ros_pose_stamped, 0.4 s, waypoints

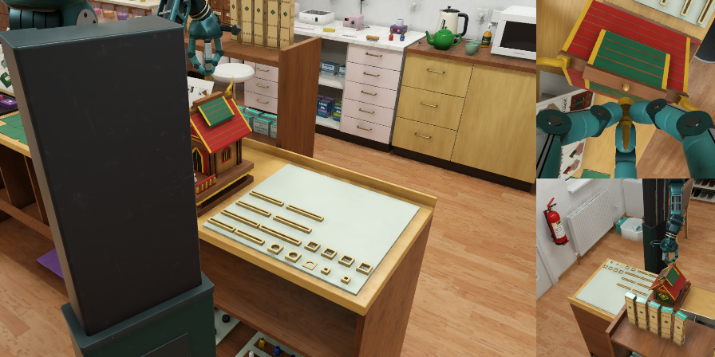R 434 -467 1236, 0 0 -100, -13 99 0, 8, tips 0 -12 151, 11 6 152, -10 6 152. Base. Camera -718 183 1627, 69 -53 -50, -60 -80 2
pose: {position: {x: 0.4343, y: -0.4674, z: 1.2355}, orientation: {x: -0.066, y: 0.998, z: -0.001, w: 0.002}}
gripper: {position: 0.0083}
thumb: {thumb_x: 0.0000, thumb_y: -0.0125, thumb_z: 0.1514}
index: {index_x: 0.0112, index_y: 0.0064, index_z: 0.1520}
middle: {middle_x: -0.0104, middle_y: 0.0060, middle_z: 0.1517}
base: {forward: 0.0000, left: 0.0000, turn_left: 0.000}

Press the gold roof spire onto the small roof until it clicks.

pose: {position: {x: 0.4358, y: -0.4675, z: 1.2350}, orientation: {x: -0.066, y: 0.998, z: -0.001, w: 0.002}}
gripper: {position: 0.0000}
thumb: {thumb_x: 0.0000, thumb_y: -0.0035, thumb_z: 0.1467}
index: {index_x: -0.0009, index_y: -0.0016, index_z: 0.1450}
middle: {middle_x: 0.0016, middle_y: -0.0010, middle_z: 0.1447}
base: {forward: -0.0004, left: 0.0000, turn_left: -0.001}
